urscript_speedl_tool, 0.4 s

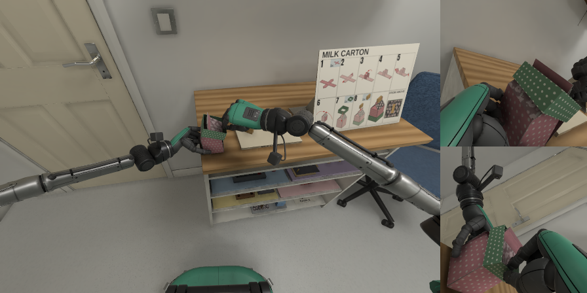R 22 342 397, -38 76 53, -85 -51 12, 0, tips 17 41 124, 19 52 126, 6 45 62, -10 43 56, -22 42 51. L -40 419 397, 91 40 5, -2 16 -99, 45, tips 15 -7 124, 15 -91 126, 7 -43 70, -10 -41 62, -21 -40 56. Base. Head -2 41. Camera 449, 0 74 67, 100 0 0

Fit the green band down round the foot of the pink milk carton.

speedl(in_tool([-0.002, 0.009, 0.001, 0.16, -0.03, -0.11]), a=5) # right
rq_move(255) # right
set_thumb([0.000, 0.000, 0.000]) # right
set_index([0.000, 0.000, 0.000]) # right
set_middle([0.000, 0.000, 0.000]) # right
set_ring([0.000, 0.000, 0.000]) # right
set_little([0.000, 0.000, 0.000]) # right
speedl(in_tool([0.000, 0.000, 0.000, 0.00, 0.00, 0.00]), a=5) # left
rq_move(139) # left
set_thumb([0.000, 0.000, 0.000]) # left
set_index([0.000, 0.000, 0.000]) # left
set_middle([0.000, 0.000, 0.000]) # left
set_ring([0.000, 0.000, 0.000]) # left
set_little([0.000, 0.000, 0.000]) # left
set_base([0.000, 0.000, 0.000])
set_head([0.00, 0.00])
